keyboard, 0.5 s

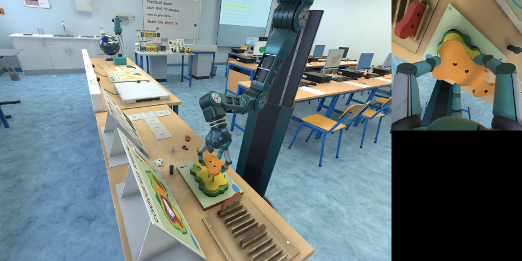R 111 475 600, 0 100 1, -57 -1 82, 75, tips 0 -44 152, 41 23 152, -40 23 152. Base. Camera 1407, 3 49 87, 100 -7 0

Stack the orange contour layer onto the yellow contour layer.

> d1 f14 s1 e1 x15 middle 0 1 0
